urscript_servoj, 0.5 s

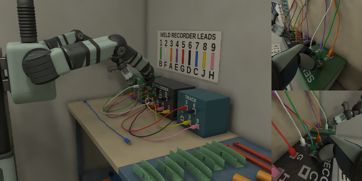R joints 107 -6 28 57 -9 -14 -92, 669 69 110, 60 1 -80, -1 100 1, 1, tips 14 31 103, 14 51 105, 6 38 53, -8 36 47. L joints 113 28 5 56 -22 -38 -118, 666 341 110, 58 22 -79, 5 95 30, 0, tips 14 -32 103, 14 -51 105, 6 -38 53, -8 -36 47. Torso joints 764. Base. Camera -25 -1122 466, 43 87 -24, 90 -44 0
servoj([1.8687, -0.0997, 0.4952, 1.0017, -0.1647, -0.2380, -1.6144]) # right
rq_move(252) # right
set_thumb([0.014, 0.031, 0.103]) # right
set_index([0.014, 0.051, 0.105]) # right
set_middle([0.006, 0.038, 0.053]) # right
set_ring([-0.008, 0.036, 0.047]) # right
servoj([1.9798, 0.4824, 0.0951, 0.9841, -0.3860, -0.6718, -2.0677]) # left
rq_move(254) # left
set_thumb([0.014, -0.032, 0.103]) # left
set_index([0.014, -0.051, 0.105]) # left
set_middle([0.006, -0.038, 0.053]) # left
set_ring([-0.008, -0.036, 0.047]) # left
set_torso([0.764])
set_base([0.000, 0.000, 0.0000])

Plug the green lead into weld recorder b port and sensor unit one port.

servoj([1.9933, -0.0694, 0.5023, 1.1875, -0.1566, -0.1670, -1.5977]) # right
rq_move(242) # right
set_thumb([0.014, 0.028, 0.103]) # right
set_index([0.014, 0.053, 0.105]) # right
set_ring([-0.008, 0.036, 0.048]) # right
servoj([2.1348, 0.4821, 0.0174, 1.1760, -0.3812, -0.6121, -2.0824]) # left
rq_move(244) # left
set_thumb([0.014, -0.030, 0.103]) # left
set_index([0.013, -0.054, 0.105]) # left
set_middle([0.006, -0.037, 0.053]) # left
set_ring([-0.008, -0.036, 0.048]) # left
set_base([0.001, 0.000, -0.0010])
